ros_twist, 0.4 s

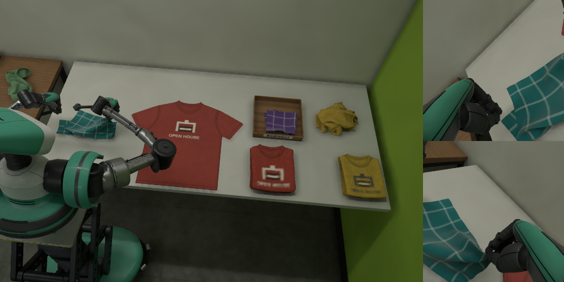R 507 -109 913, 0 1 -100, 98 18 0, 0, tips 15 44 124, 22 53 126, 4 49 125, -13 47 121, -28 49 109. L 507 129 910, 1 0 -100, -99 17 -1, 0, tips 13 -41 124, 22 -49 125, 4 -51 125, -13 -51 122, -27 -53 109. Base. Camera -512 -664 2262, 57 4 -82, 10 -99 2

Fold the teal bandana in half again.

right_twist: {linear: {x: 0.000, y: 0.000, z: 0.000}, angular: {x: 0.00, y: 0.00, z: 0.00}}
right_gripper: {position: 0.000}
right_thumb: {thumb_x: 0.000, thumb_y: 0.000, thumb_z: 0.000}
right_index: {index_x: 0.000, index_y: 0.000, index_z: 0.000}
right_middle: {middle_x: 0.000, middle_y: 0.000, middle_z: 0.000}
right_ring: {ring_x: 0.000, ring_y: 0.000, ring_z: 0.000}
right_little: {little_x: 0.000, little_y: 0.000, little_z: 0.000}
left_twist: {linear: {x: 0.043, y: -0.033, z: -0.014}, angular: {x: 0.00, y: -0.02, z: -0.10}}
left_gripper: {position: 0.046}
left_thumb: {thumb_x: 0.000, thumb_y: 0.066, thumb_z: 0.001}
left_index: {index_x: -0.001, index_y: -0.061, index_z: 0.002}
left_middle: {middle_x: -0.001, middle_y: -0.058, middle_z: 0.003}
left_ring: {ring_x: 0.000, ring_y: -0.054, ring_z: -0.001}
left_little: {little_x: 0.000, little_y: -0.051, little_z: 0.000}
cmd_vel: {linear: {x: 0.000, y: 0.000}, angular: {z: 0.000}}
